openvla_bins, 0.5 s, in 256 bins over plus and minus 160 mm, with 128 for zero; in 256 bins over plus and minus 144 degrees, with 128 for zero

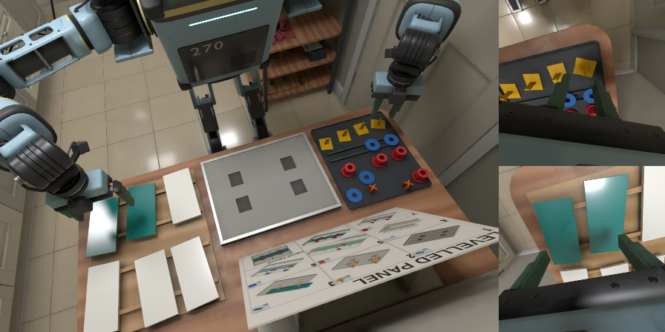R -340 100 658, 8 51 86, 96 -28 8, 110. L 378 -152 788, 7 51 86, 98 12 -15, 37. Base. Camera 701, -7 -50 -86

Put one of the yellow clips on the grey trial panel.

128 128 128 128 128 128 255 131 129 134 128 128 128 46 128 128 128
